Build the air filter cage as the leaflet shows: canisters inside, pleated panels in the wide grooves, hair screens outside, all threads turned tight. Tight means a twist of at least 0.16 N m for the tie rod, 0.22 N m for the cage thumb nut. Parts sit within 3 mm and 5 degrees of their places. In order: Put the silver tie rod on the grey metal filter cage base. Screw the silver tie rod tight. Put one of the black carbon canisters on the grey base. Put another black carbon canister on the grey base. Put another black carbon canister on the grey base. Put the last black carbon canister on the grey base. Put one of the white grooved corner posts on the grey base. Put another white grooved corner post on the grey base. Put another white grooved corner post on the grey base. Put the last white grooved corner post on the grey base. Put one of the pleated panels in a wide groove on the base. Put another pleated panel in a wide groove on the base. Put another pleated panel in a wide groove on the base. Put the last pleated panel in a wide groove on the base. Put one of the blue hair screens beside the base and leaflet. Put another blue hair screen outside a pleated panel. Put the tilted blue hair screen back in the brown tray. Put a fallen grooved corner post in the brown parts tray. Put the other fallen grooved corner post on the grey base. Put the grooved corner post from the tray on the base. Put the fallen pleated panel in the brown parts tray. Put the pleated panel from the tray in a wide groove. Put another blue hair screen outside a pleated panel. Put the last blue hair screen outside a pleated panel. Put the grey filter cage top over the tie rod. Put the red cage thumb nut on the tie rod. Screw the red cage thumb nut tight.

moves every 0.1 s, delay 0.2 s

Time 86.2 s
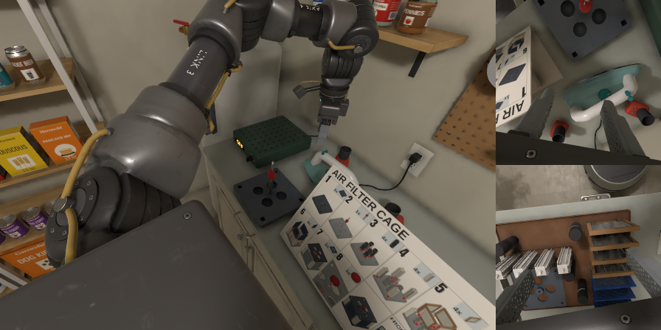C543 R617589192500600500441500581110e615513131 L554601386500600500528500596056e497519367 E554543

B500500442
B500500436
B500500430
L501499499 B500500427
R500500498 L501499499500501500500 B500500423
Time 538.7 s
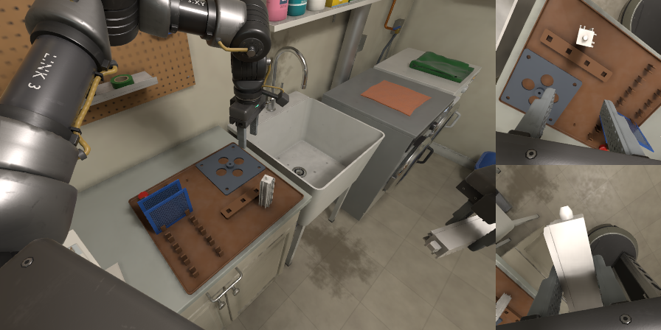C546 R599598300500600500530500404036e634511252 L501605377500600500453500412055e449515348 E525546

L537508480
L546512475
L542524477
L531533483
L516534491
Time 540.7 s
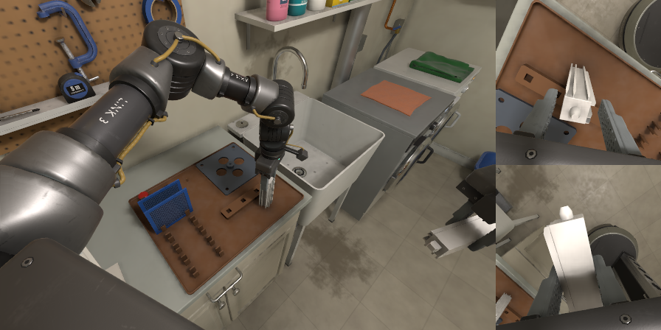C546 R599598300500600500530500404036e634511252 L517646368499600500453500412050e467544352 E525546

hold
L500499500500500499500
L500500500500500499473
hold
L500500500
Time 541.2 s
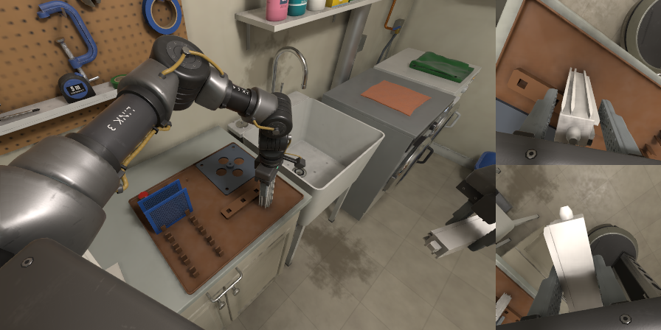C546 R599598300500600500530500404036e634511252 L517650368500600500453500412050e467546353 E525546

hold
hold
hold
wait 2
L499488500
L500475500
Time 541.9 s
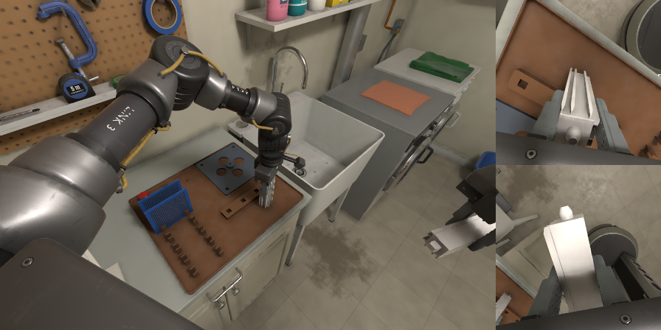C546 R599598300500600500530500404036e634511252 L517650368500600500453500412035e467546353 E525546

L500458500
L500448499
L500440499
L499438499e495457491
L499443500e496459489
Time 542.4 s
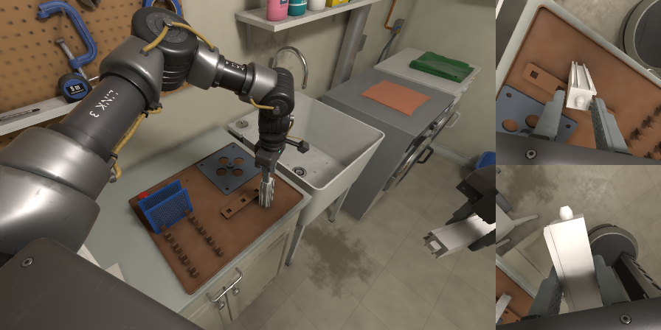C546 R599598300500600500530500404036e634511252 L517629368501600500453501412023e463532352 E525546

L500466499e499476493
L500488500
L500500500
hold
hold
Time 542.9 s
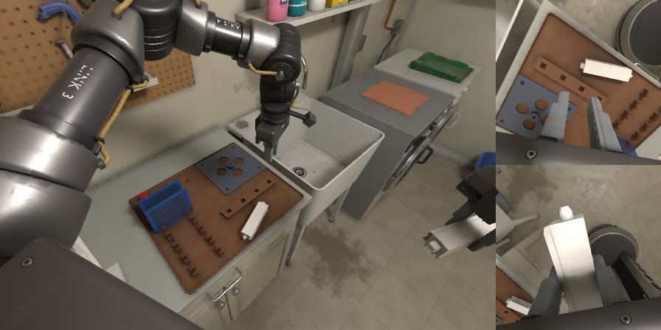C546 R599598300500600500530500404036e634511252 L517614368500600500453500412023e462521349 E525546

hold
L499499498500492500540
L498500497500483500540
L497501496500474500540
L497501496500468500529
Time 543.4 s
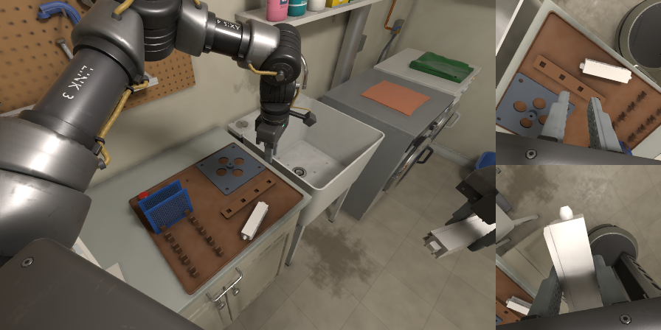C546 R599598300500600500530500404036e634511252 L517614368500600500463500407037e461522349 E525546

L496500495500464500500
L496500494500463500500
L495501493500463500500
L495501492500463500500e494500501
L494501491500463500500e495495499
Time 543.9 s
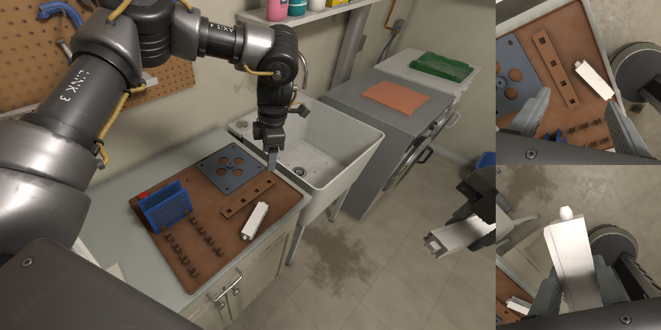C546 R599598300500600500530500404036e634511252 L515614365500600500523500403066e458525351 E525546

L494500491500464500500e494497500
L493500490500463500500e493500501
L493501489500463500500e494497500
L492501489500464500500e493497500
L492501488499463500500e492501501
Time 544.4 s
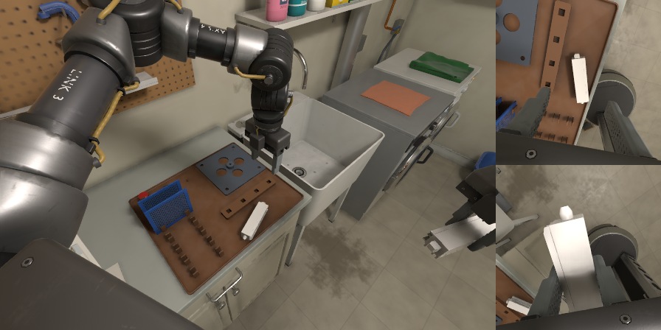C546 R599598300500600500530500404036e634511252 L512615360500600501577500437066e455524351 E525546

L492501488499463500500
L492501488500464500500e492501501
L492501488500464500500e494494499
L492501488500463500500e494496499
L493502488500463500500e493502501
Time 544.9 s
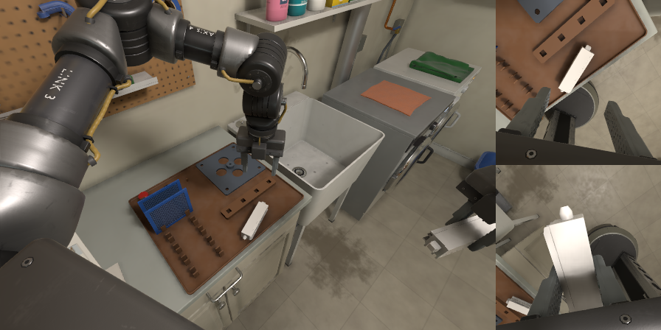C546 R599598300500600500530500404036e634511252 L508615354500600500600500496066e451524351 E525546

L492502489500463500500e493505502
L493503489499463500500e494505502
L493505490499463500500e497500500
L494506491500464500500e498497499
L494507491500464500500e498500500
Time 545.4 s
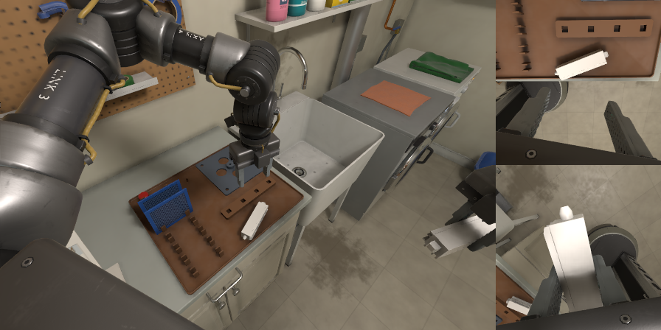C546 R599598300500600500530500404036e634511252 L504617348500600500581500558066e447525352 E525546

L495509492500463500500
L496510493500463500500
L497512496500463500500
L497512497499463500500
L498513498499464500500
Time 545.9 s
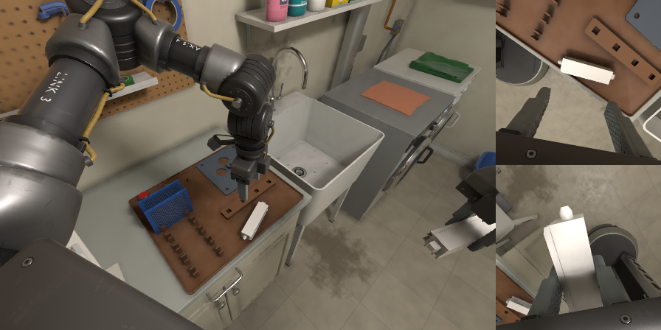C546 R599598300500600500530500404036e634511252 L502621345500600500529500596066e446528353 E525546

L499512498500464500500e501509502
L500513498500463500500
L500513499500464500500
L499514500500466500500
L500516501501471500500
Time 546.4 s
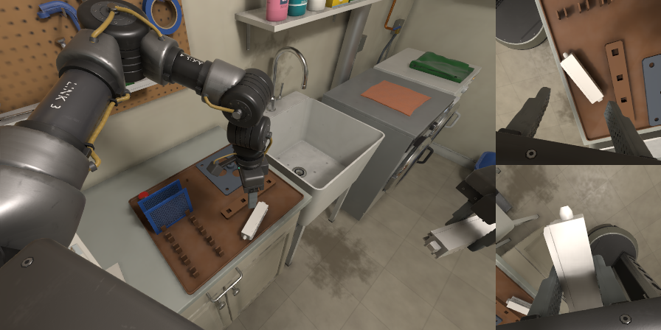C546 R599598300500600500530500404036e634511252 L501628344500600500466500594066e447534354 E525546

L500524500500481500500
L500532500500491500500
L500532499e505521502
L500526500
L499515500
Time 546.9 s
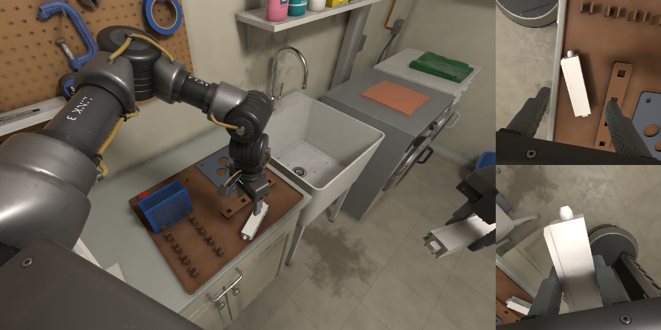C546 R599598300500600500530500404036e634511252 L501641344500600500440500580066e448545355 E525546

hold
hold
L500500499
hold
L502505501500498500488
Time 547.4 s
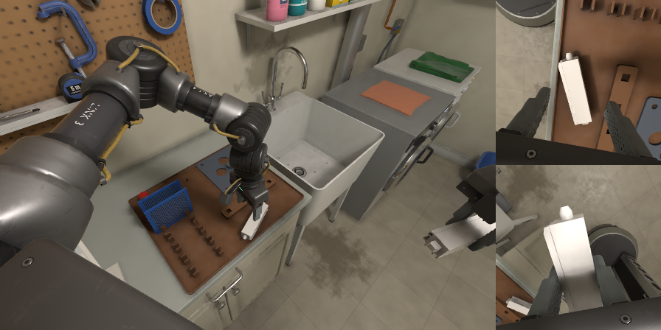C546 R599598300500600500530500404036e634511252 L501644344500600500440500580066e449547356 E525546

L505515503500495499500
L507525505500491499500
L509531506500488500500
L509532506501489500500
L507531505501493500500
